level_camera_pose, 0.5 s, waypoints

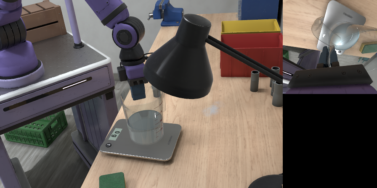R -65 481 830, 2 100 -8, 22 -8 -97, 7. Camera 623, -6 50 86, 99 12 0
R484620458502600492522492403007

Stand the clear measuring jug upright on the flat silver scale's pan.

R484623458502600492522492403000
